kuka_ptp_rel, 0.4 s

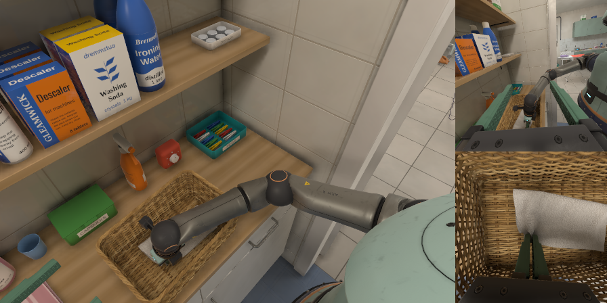R joints 75 -7 -90 62 -117 82 74, 498 76 914, 23 -3 -97, -5 -100 2, 4. L joints 35 52 14 102 -48 86 -37, 388 256 1314, 19 -98 -7, -98 -18 -4, 80. Torso joints 412. Camera 141 200 1725, 48 -49 -73, -72 -69 -1

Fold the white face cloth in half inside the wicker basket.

R: PTP_REL {A1 1.72, A2 -1.23, A3 0.84, A4 -2.97, A5 0.50, A6 0.17, A7 -1.99}
R: GRIP(0.0)
L: PTP_REL {A1 0.02, A2 -0.02, A3 -0.06, A4 0.00, A5 -0.03, A6 -0.02, A7 -0.01}
